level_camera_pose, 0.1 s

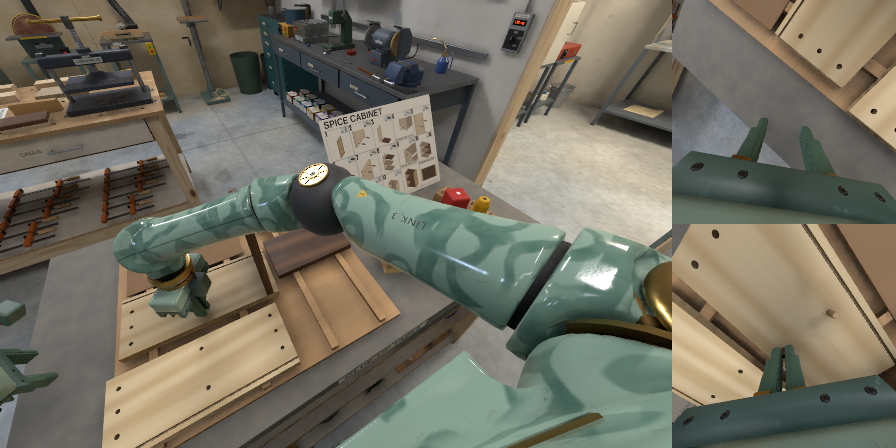R -284 512 259, 1 100 0, 3 0 100, 6. L -503 476 133, -17 93 33, 78 33 -53, 45. Base. Head -30 45. Camera 1429, 0 71 71, 100 0 0
R429628315501600500503500600006 L374619283483593533578533447045 B500500500 E500500

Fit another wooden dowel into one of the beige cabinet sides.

R429628315501600500503500600018 E501500
